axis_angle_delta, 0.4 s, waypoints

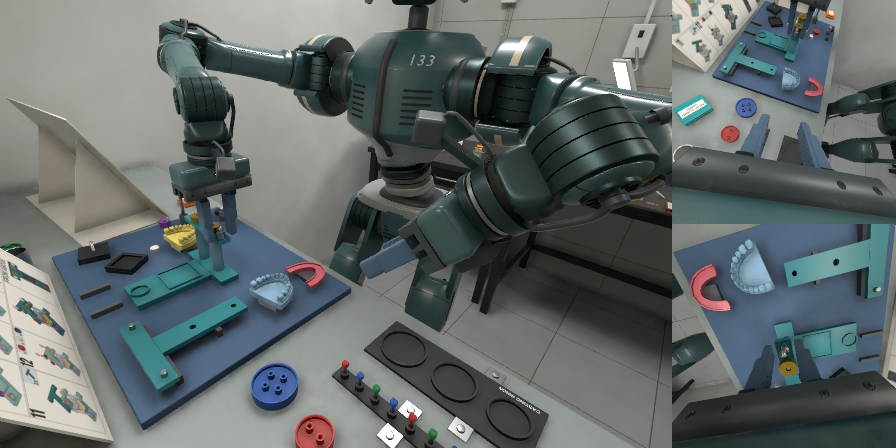R 464 -112 970, 0 0 -100, 99 -13 0, 29. L 462 197 1041, 0 -71 -71, -100 0 0, 41. Base. Camera 759 342 1249, -72 -52 -46, -60 80 3

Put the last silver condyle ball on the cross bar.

right position: -0.3 -0.4 1.8; rotation: 0.59 -0.53 0.61 0.3
left position: 0.0 0.0 0.0; rotation: -0.71 0.69 0.13 0.2
base: 0.0 0.0 0.0
